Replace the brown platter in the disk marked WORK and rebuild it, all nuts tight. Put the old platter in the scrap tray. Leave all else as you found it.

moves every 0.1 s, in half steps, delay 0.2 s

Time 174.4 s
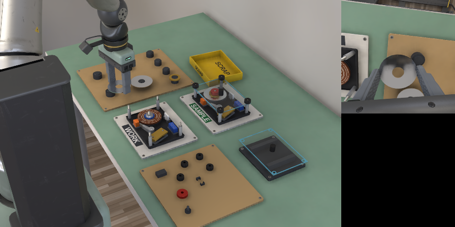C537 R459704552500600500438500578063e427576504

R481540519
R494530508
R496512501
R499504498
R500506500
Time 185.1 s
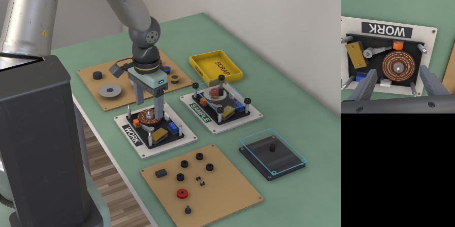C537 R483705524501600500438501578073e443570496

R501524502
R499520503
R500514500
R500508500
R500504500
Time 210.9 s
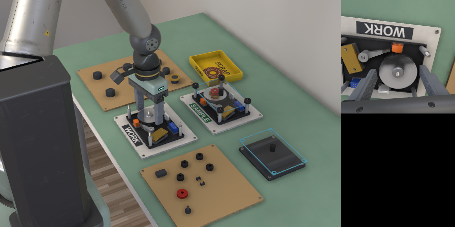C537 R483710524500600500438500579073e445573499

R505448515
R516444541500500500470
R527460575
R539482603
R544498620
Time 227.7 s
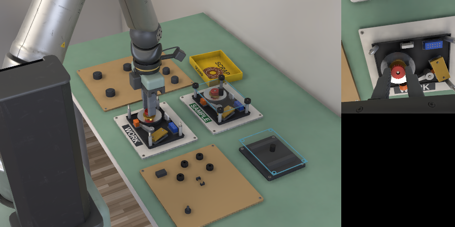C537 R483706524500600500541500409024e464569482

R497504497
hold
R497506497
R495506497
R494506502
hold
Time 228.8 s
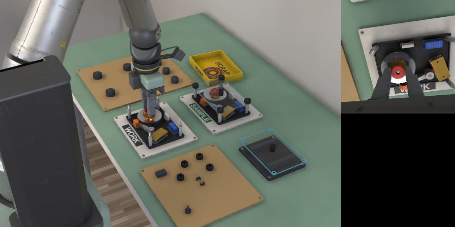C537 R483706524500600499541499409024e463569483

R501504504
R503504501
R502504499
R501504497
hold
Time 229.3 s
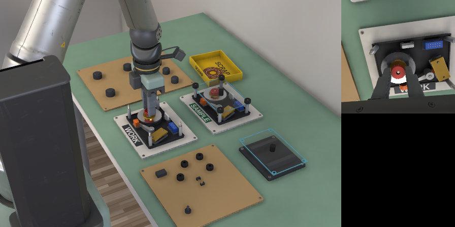C537 R483706524500600500541500409024e464569483

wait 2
R501504497
hold
R503504497
R505506496
R506504494
hold
R508504493
R504504494
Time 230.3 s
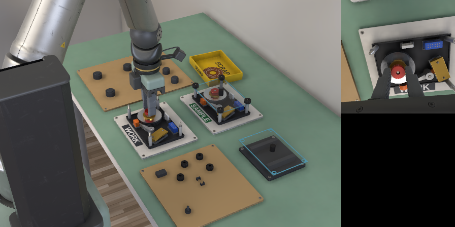C537 R483706524500600501541501409024e464569482

R503506497500500500500
R501504497
R499502498500500500500
R498500501
R496498501
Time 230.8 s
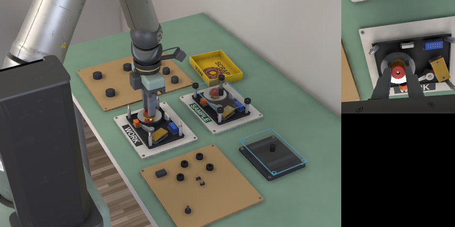C537 R483706524499600501541501409024e464569482

hold
R496502501
R496504501
R496506501
hold
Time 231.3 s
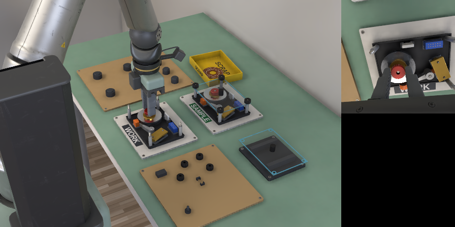C537 R483706524500600501541501409024e464569482

R498506501
R500504500
R498504501
R497504499
R497504497
R496504495
hold
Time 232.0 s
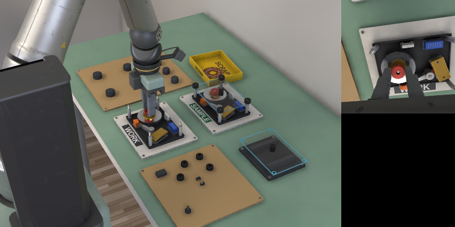C537 R483706524500600501541501409024e464569482

R494506494
R491506491
hold
R493504492
R496506495498500501500
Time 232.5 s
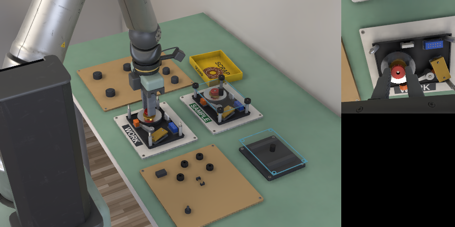C537 R483706524501600502541502409024e463569482

R497506497500500500500
R500504500500500500500
R503502501500500500500
R503500501
R503498501
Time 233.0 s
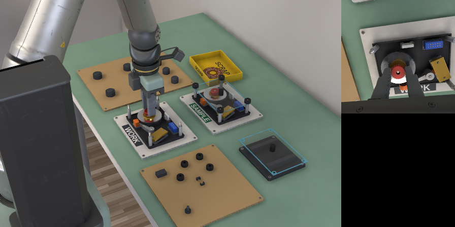C537 R483706524501600502541502409024e463569482

R503500501
R503504501
hold
R501506502
R503506503
R507504508
R508504506
hold
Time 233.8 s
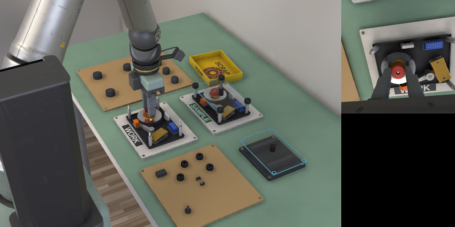C537 R483706524501600501541501409024e464569482

R508502504
R505500503
R502496499
R499498498
R497502499
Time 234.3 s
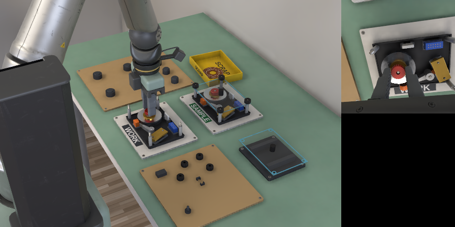C537 R483706524501600502541502409024e463569482

R497504499
R497504499
R499506498
hold
R500504500
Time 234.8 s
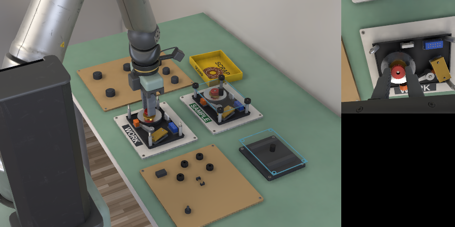C537 R483706524501600503541502409024e463569482

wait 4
R497506499
R497504497
hold
R494504496
R492506494
R490506495
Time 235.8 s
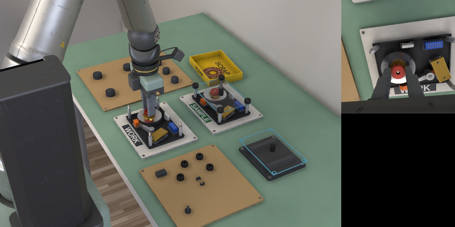C537 R483706524502600503541502409024e463569482

R487504494
hold
R490500495
R495498497
R497498499
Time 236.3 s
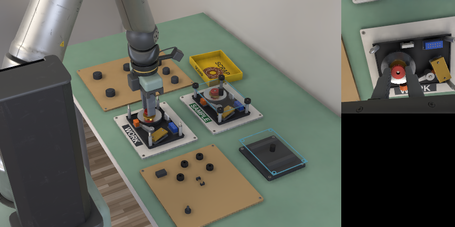C537 R483706524503600504541502409024e462568482

R497502499
R497506499
R497506499
R497506499
R500506500
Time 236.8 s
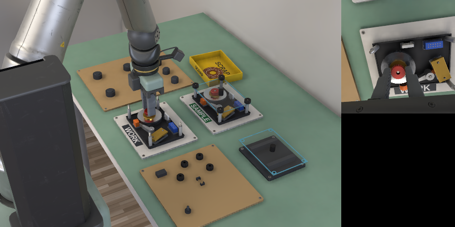C537 R483706524501600503541502409024e463569482

hold
R500504500
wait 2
R498504501
R497504503
hold
R495504504
R493504504
R494504506
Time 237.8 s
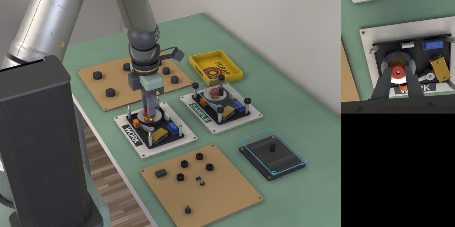C537 R483706524502600502541501409024e463569483

R492504509
hold
R496504508
R497504505
R501504502
R502504499
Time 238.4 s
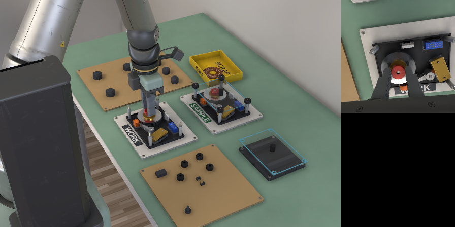C537 R483706524502600502541501409024e463569483

hold
R501504497
hold
hold
hold
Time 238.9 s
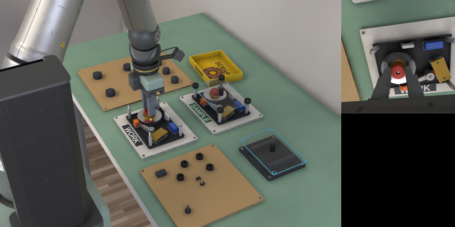C537 R483706524501600503541502409024e463569482

hold
R503506501
R503504501
R503504503
R504504505
R506504504
R508504506
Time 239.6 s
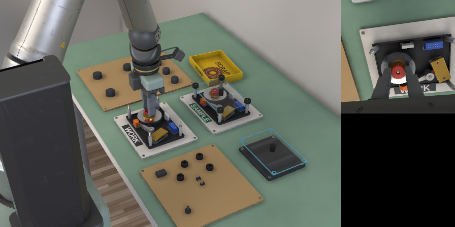C537 R483706524501600502541501409024e464569482

R511504507
R511502509
R509500508
R506498504
R501496504
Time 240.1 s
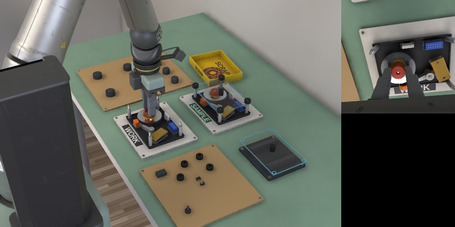C537 R483706524500600501541501409024e464569482

R498498501
R498502501
R500504500
R500506500
hold
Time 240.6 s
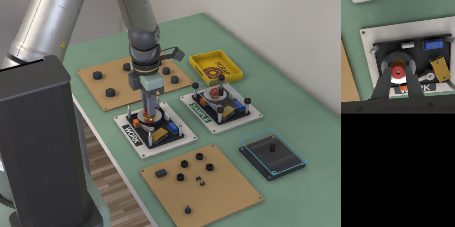C537 R483706524501600502541502409024e463569482

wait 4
R500504500
hold
R504504499
hold
R504504499
R503504497
hold
hold
R503504497496550501500
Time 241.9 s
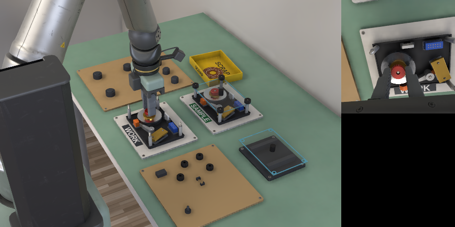C537 R483706524501600503541502409024e464569482

R503504497494600502500
R501504497494616502500
R503504497498618501500
R503504497497620499500
R503504497497622499500
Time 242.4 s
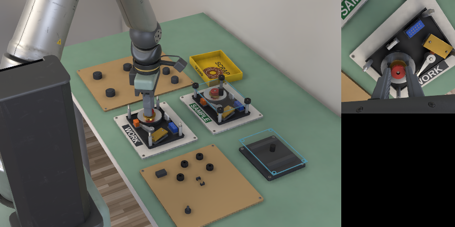C537 R483706524500600500463500407024e458569486

R503504497497620499500
R503504497498618501500
R503504497500620500500
R503504497499620498500
R504504499497620499500e460512532
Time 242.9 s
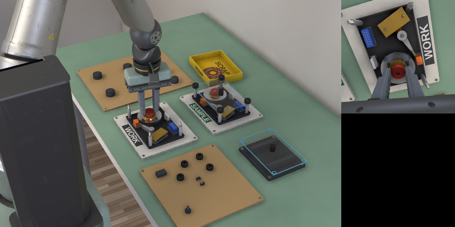C537 R483706524499600500400499493024e449570492

R504504499498620501500
R504504499499620498500
R504504499499620498500
R504504499499622498500
R504504499499620498500
